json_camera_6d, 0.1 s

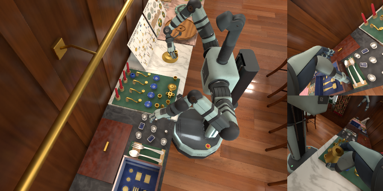R 251 -319 1584, 43 58 69, -21 81 -55, 30, tips 13 17 104, 21 60 105, 5 60 105, -9 36 47. L 92 128 1104, 2 56 83, 100 3 -5, 81, tips 13 10 103, 18 -89 104, 3 -89 105, -11 -90 102. Base. Camera 1344, -2 -56 -83
{"right": {"position": [0.251, -0.319, 1.584], "rotation": [0.877, -0.090, -0.471, -0.210, 0.811, -0.546], "gripper": 0.030, "thumb": [0.013, 0.017, 0.104], "index": [0.021, 0.060, 0.105], "middle": [0.005, 0.060, 0.105], "ring": [-0.009, 0.036, 0.047]}, "left": {"position": [0.092, 0.128, 1.104], "rotation": [0.051, -0.827, 0.559, 0.998, 0.031, -0.046], "gripper": 0.081, "thumb": [0.013, 0.010, 0.103], "index": [0.018, -0.089, 0.104], "middle": [0.003, -0.089, 0.105], "ring": [-0.011, -0.090, 0.102]}, "base": [0.000, 0.000, 0.000]}

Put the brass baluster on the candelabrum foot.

{"right": {"position": [0.261, -0.378, 1.595], "rotation": [0.888, -0.143, -0.437, -0.141, 0.820, -0.554], "gripper": 0.015, "thumb": [0.015, 0.037, 0.099], "index": [0.019, 0.050, 0.103], "middle": [0.005, 0.050, 0.102], "ring": [-0.008, 0.035, 0.047]}, "left": {"position": [0.092, 0.128, 1.104], "rotation": [0.051, -0.828, 0.559, 0.998, 0.031, -0.046], "gripper": 0.081, "thumb": [0.013, 0.010, 0.103], "index": [0.018, -0.089, 0.104], "middle": [0.003, -0.089, 0.105], "ring": [-0.011, -0.090, 0.102]}, "base": [0.000, 0.000, 0.000]}
